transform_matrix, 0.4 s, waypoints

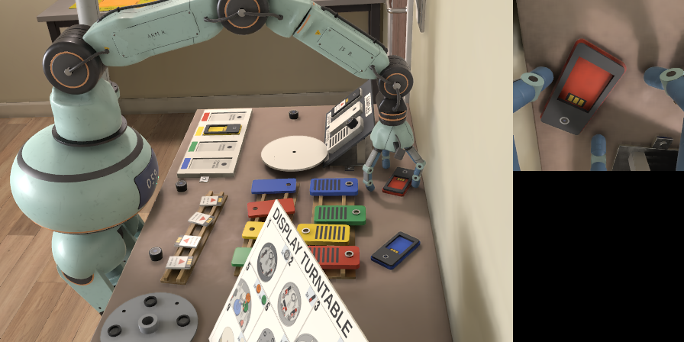R 647 52 16, 0 1 -100, -92 39 0, 99, tips 0 -57 147, 50 29 147, -50 29 146. Base. Camera 564 -1159 803, -16 83 -53, 99 13 -10
matrix: -0.387 -0.922 -0.002 0.647 -0.922 0.387 0.006 0.052 -0.005 0.004 -1.000 0.016; gripper: 0.099; thumb: 0.000 -0.057 0.147; index: 0.050 0.029 0.147; middle: -0.050 0.029 0.146
base: 0.000 0.000 0.000

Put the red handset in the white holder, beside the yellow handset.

gripper: 0.069; thumb: 0.000 -0.045 0.147; index: 0.035 0.020 0.147; middle: -0.035 0.020 0.147
